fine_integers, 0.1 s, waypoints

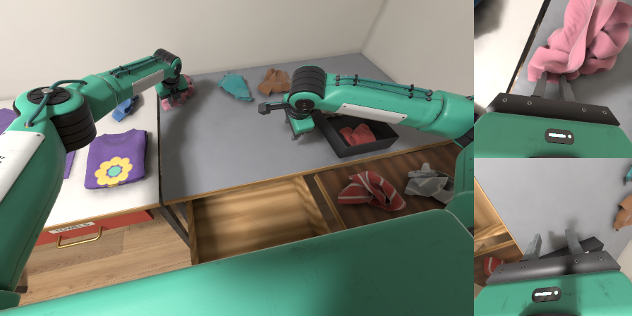R 529 -278 904, 30 -17 -94, 95 5 30, 50. L 848 91 817, 30 10 -95, 32 -95 0, 26. Base. Head -12 54. Camera 127 -17 1368, 57 -12 -81, -21 -98 0
52857,-27804,90415,19582,19999,1339,4997,84814,9130,81678,-30116,-4985,-4820,2557,0,0,0,-2114,9416

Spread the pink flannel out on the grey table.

52928,-27776,90469,19540,19988,1379,4997,84803,9171,81357,-30124,-4985,-4803,2057,-29,-5,0,-2149,9405
